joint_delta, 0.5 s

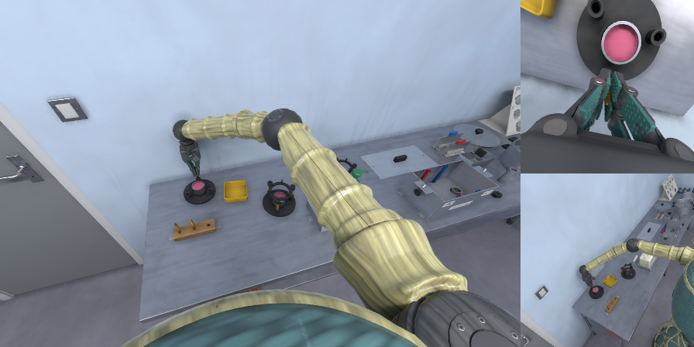R joints 86 8 65 51 -76 -68 44, 948 12 95, 0 0 -100, 4 100 0, 5. Torso joints 799. Base. Head -20 46. Camera 127 -28 849, 66 -23 -71, -34 -94 0

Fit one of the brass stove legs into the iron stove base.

R486491491482502513493496 B500500500
